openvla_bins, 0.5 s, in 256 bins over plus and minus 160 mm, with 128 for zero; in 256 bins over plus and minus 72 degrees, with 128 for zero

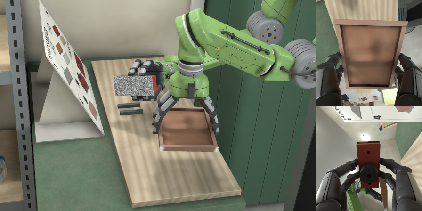R -56 -60 1472, -44 25 -86, 9 97 23, 39, tips 18 -27 146, 18 27 146, -18 28 146, -18 -27 146. L 64 48 1290, -6 85 52, 100 2 9, 126, tips 19 74 146, 18 -71 147, -18 -71 147, -18 73 146. Base. Camera 870, 6 -85 -52

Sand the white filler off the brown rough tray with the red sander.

143 152 92 156 80 122 48 128 128 128 128 128 128 128 128 128 128 128 128 128 128 128 128 128 128 230 128 128 128 128 128 128 128 128 128 128 128 128 128 128 128
